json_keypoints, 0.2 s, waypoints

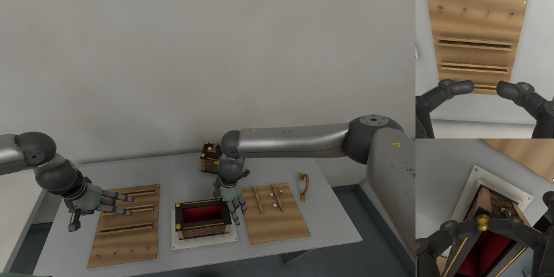R 445 -30 131, 0 0 -100, -72 -70 0, 12, tips 0 -17 129, 23 77 145, 0 13 130, -23 89 140. L 335 383 202, 0 0 -100, -22 98 0, 25, tips 0 23 129, 23 -102 129, 0 -20 130, -23 -102 129. Base. Camera 133 10 828, 66 6 -75, 9 -100 0
{"right": {"points": [445.1, -29.4, 250.8, 456.6, -18.3, 130.7, 433.5, -40.8, 130.8], "thumb": [0.0, -17.5, 129.0], "index": [23.0, 77.0, 144.9], "middle": [0.0, 12.5, 130.4], "ring": [-23.0, 89.0, 140.1]}, "left": {"points": [335.3, 383.5, 322.4, 330.3, 405.3, 202.4, 340.0, 361.6, 202.4], "thumb": [0.0, 22.7, 129.0], "index": [23.0, -102.2, 128.9], "middle": [0.0, -19.8, 130.1], "ring": [-23.0, -102.5, 129.3]}, "base": [0.0, 0.0, 0.000]}

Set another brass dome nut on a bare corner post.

{"right": {"points": [445.4, -29.4, 250.1, 459.3, -15.9, 130.1, 431.2, -43.4, 130.2], "thumb": [0.0, -21.6, 129.0], "index": [23.0, 79.0, 144.0], "middle": [0.0, 16.8, 130.4], "ring": [-23.0, 90.0, 139.1]}, "left": {"points": [335.2, 383.6, 322.4, 330.3, 405.5, 202.4, 340.0, 361.7, 202.4], "thumb": [0.0, 22.8, 129.1], "index": [23.0, -102.3, 128.8], "middle": [0.0, -20.6, 130.3], "ring": [-23.0, -102.5, 129.5]}}
